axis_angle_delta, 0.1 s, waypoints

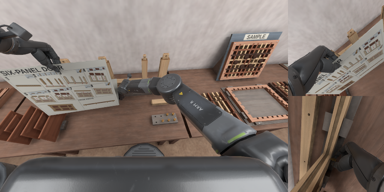R 530 233 64, 33 86 -38, 5 -42 -90, 2, tips 15 34 124, 16 58 126, 7 45 63, -10 43 56, -22 42 51. L 394 372 410, 0 0 -100, -100 -2 0, 0, tips 16 -41 125, 22 -54 125, 5 -52 125, -12 -50 121, -28 -51 109. Base. Head 0 55. Camera 63 2 676, 57 0 -82, 0 -100 0

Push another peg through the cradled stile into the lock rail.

right position: 0.9 0.1 0.0; rotation: 0.25 -0.97 -0.06 0.8; gripper: 0.0; thumb: 0.2 1.7 -0.6; index: 0.3 -1.7 -0.6; middle: 0.0 0.0 -0.1; ring: 0.0 0.0 0.0; little: 0.1 -0.1 0.1
left position: -0.1 0.0 0.1; rotation: -0.71 0.69 -0.16 0.8; gripper: 0.0; thumb: -0.1 -2.6 -1.2; index: -0.2 1.4 -0.6; middle: 0.0 0.8 -0.5; ring: 0.0 0.3 -0.2; little: 0.1 0.1 0.0
base: 0.0 0.0 0.0
head: 0.1 -0.5
